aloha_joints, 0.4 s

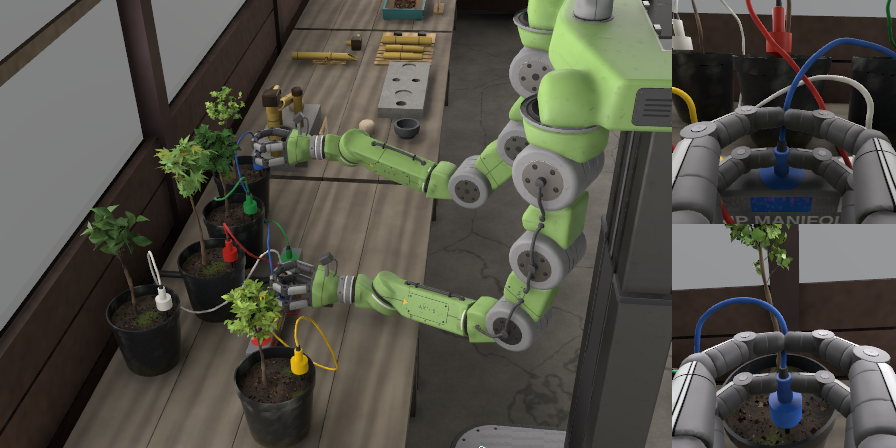R joints 20 7 19 73 67 -26 39, 745 -346 1017, 100 0 -3, 0 -100 -3, 0, tips 19 -5 132, 18 7 132, -18 11 129, -18 -11 129. L joints -29 0 1 81 63 35 11, 626 27 897, 100 -2 2, -2 -100 -1, 0, tips 18 6 131, 18 -6 133, -18 -12 130, -18 10 130. Torso joints 722. Base. Camera 236 1351 1969, 15 -81 -56, -99 -15 -4
[-0.514, -0.004, 0.021, 1.407, 1.100, 0.609, 0.183, 0.00, 0.018, 0.006, 0.131, 0.018, -0.006, 0.133, -0.018, -0.012, 0.130, -0.018, 0.010, 0.130, 0.344, 0.130, 0.337, 1.282, 1.172, -0.458, 0.683, 0.00, 0.019, -0.005, 0.132, 0.018, 0.007, 0.132, -0.018, 0.011, 0.129, -0.018, -0.011, 0.129, 0.722, 0.000, 0.000, 0.000]

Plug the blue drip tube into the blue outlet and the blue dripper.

[-0.512, 0.010, 0.010, 1.388, 1.068, 0.615, 0.217, 0.00, 0.019, -0.022, 0.104, 0.018, 0.034, 0.086, -0.018, 0.025, 0.095, -0.018, -0.027, 0.094, 0.340, 0.145, 0.314, 1.276, 1.204, -0.445, 0.645, 0.00, 0.019, 0.021, 0.105, 0.018, -0.031, 0.089, -0.018, -0.024, 0.096, -0.018, 0.024, 0.095, 0.723, 0.000, 0.000, 0.000]
